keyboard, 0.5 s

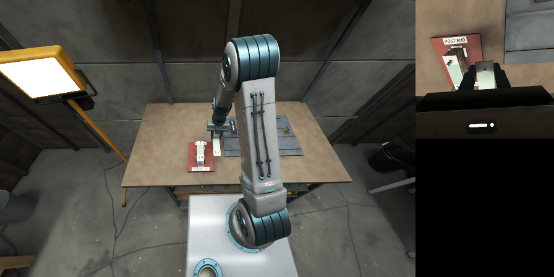R 47 670 495, -6 100 -7, 100 6 1, 35. Base. Camera 795, 0 81 59, 100 0 0

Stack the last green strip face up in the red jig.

> a73 f7 s17 x6
